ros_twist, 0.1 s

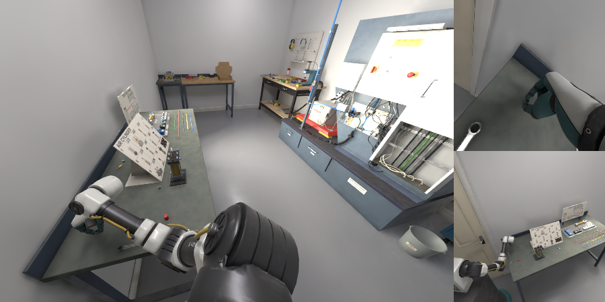R 579 -243 916, 1 0 -100, 86 51 1, 1, tips 15 34 124, 16 57 126, 7 44 63, -10 42 56, -22 41 51. Base. Head -74 35. Camera 23 -88 1510, 21 -79 -58, -96 -27 2

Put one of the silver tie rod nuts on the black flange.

twist: {linear: {x: -0.035, y: -0.173, z: 0.065}, angular: {x: 0.01, y: -0.07, z: -0.63}}
gripper: {position: 0.000}
thumb: {thumb_x: 0.000, thumb_y: 0.000, thumb_z: 0.000}
index: {index_x: 0.000, index_y: 0.000, index_z: 0.000}
middle: {middle_x: 0.000, middle_y: 0.000, middle_z: 0.000}
ring: {ring_x: 0.000, ring_y: 0.000, ring_z: 0.000}
little: {little_x: 0.000, little_y: 0.000, little_z: 0.000}
cmd_vel: {linear: {x: 0.000, y: 0.000}, angular: {z: 0.00}}
head: {pan: 0.00, tilt: 0.00}
